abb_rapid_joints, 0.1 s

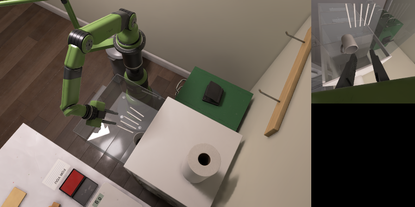R joints 40 55 86 13 81 -145, 386 -151 208, 8 65 -75, -88 41 26, 36. Camera 801 -51 1225, -40 9 -91, 24 97 -1
MoveAbsJ [39.5,55.4,85.8,13.1,81.2,-145.2], vmax, fine, tool0;
g_MoveTo 35.7;

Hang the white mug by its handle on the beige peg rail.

MoveAbsJ [34.6,59.2,87.0,23.4,71.6,-153.3], vmax, fine, tool0;
g_MoveTo 34.8;
